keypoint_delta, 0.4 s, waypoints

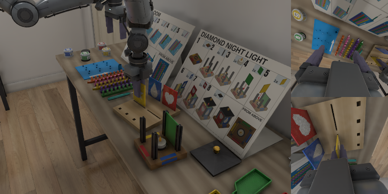R -25 522 854, 0 100 0, -78 0 -63, 6. L -130 389 1150, 0 100 0, 63 0 -77, 94. Base. Camera 592, 0 54 84, 100 0 0

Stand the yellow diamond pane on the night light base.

R508416474496499492500499508 L500500500
